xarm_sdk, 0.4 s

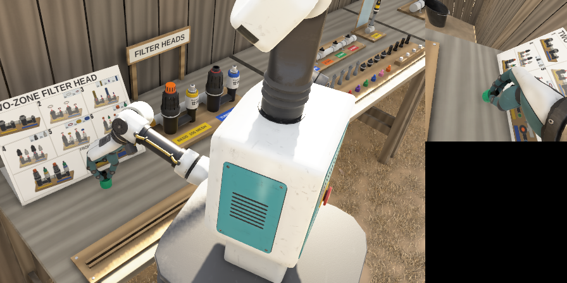R 502 -183 88, 0 0 -100, 82 57 0, 7, tips 16 35 124, 23 56 125, 6 57 124, -10 40 62, -21 39 56. Base. Camera -120 497 987, 30 -70 -65, -90 -44 6
arm.set_servo_cartesian([502.4, -183.4, 88.3, -179.7, 0.0, 124.9])
arm.set_gripper_position(62)
arm.move_thumb(15.6, 34.6, 123.6)
arm.move_index(23.1, 55.9, 124.8)
arm.move_middle(5.7, 57.3, 124.5)
arm.move_ring(-9.7, 40.0, 62.5)
arm.move_little(-20.8, 39.4, 56.2)
base.move(0.0, 0.0, 0.0)

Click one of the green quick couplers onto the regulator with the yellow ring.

arm.set_servo_cartesian([503.0, -184.3, 172.9, -179.6, 0.0, 125.0])
arm.set_gripper_position(0)
arm.move_thumb(15.5, 44.0, 120.8)
arm.move_index(23.0, 50.7, 122.7)
arm.move_middle(5.5, 51.7, 121.9)
arm.move_ring(-9.7, 40.0, 58.3)
arm.move_little(-20.8, 40.0, 53.0)
